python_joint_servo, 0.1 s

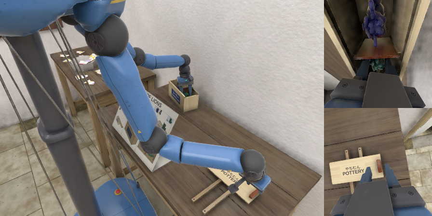R joints 50 13 84 21 -81 -55, 460 -540 91, 44 4 -90, 9 -100 0, 40. L joints -2 40 40 10 -82 68, 645 153 78, -3 -18 -98, 92 -38 4, 44. Torso joints 775. Base. Camera -90 -785 803, 42 71 -57, 85 -52 -2
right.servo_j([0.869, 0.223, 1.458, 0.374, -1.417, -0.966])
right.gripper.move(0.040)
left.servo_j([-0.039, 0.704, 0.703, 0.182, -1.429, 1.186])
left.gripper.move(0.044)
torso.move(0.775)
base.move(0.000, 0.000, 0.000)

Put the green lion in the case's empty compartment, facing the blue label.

left.gripper.move(0.035)
